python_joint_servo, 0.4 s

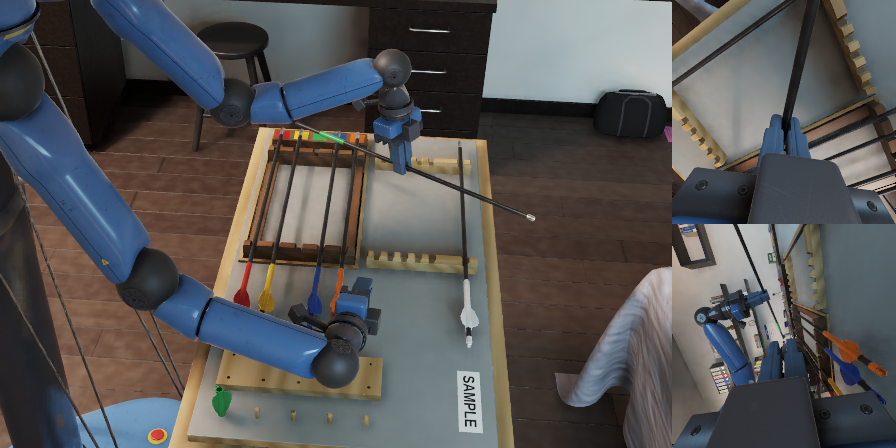R joints 10 23 55 82 -90 -13, 586 -80 165, 14 98 -14, -1 -14 -99, 7. L joints 10 32 77 3 -100 -49, 642 299 174, 15 -2 -99, -64 -76 -8, 8. Torso joints 793. Base. Camera 626 -1285 1229, -6 79 -61, 100 9 1
right.servo_j([0.172, 0.408, 0.953, 1.426, -1.569, -0.221])
right.gripper.move(0.007)
left.servo_j([0.166, 0.559, 1.336, 0.049, -1.752, -0.861])
left.gripper.move(0.008)
torso.move(0.793)
base.move(0.000, 0.000, 0.000)

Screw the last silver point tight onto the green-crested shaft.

right.servo_j([0.167, 0.412, 0.877, 1.567, -1.576, -0.283])
right.gripper.move(0.000)
left.servo_j([0.167, 0.557, 1.338, 0.052, -1.751, -1.525])
left.gripper.move(0.000)
